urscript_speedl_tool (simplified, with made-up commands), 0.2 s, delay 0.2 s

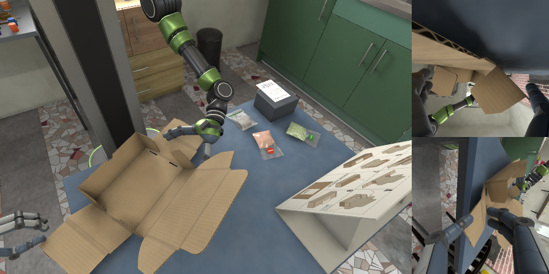R -369 572 180, 74 53 41, 31 -81 50, 24, tips 0 -21 146, 12 19 146, -12 20 146. L -59 593 422, -73 44 -53, 58 -2 -81, 126, tips 0 87 136, 12 -88 137, -12 -88 137. Base. Camera 640, 2 77 64, 100 -3 0

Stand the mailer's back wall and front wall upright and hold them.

right: speedl(in_tool([0.000, -0.002, 0.002, 0.00, 0.00, 0.00]), a=5)
right: rq_move(206)
right: set_thumb([0.000, 0.000, 0.000])
right: set_index([0.000, 0.000, 0.000])
right: set_middle([0.000, 0.000, 0.000])
left: speedl(in_tool([0.000, 0.000, 0.000, 0.00, 0.00, 0.00]), a=5)
left: rq_move(0)
left: set_thumb([0.000, 0.000, 0.000])
left: set_index([0.000, 0.000, 0.000])
left: set_middle([0.000, 0.000, 0.000])
set_base([0.000, 0.000, 0.00])
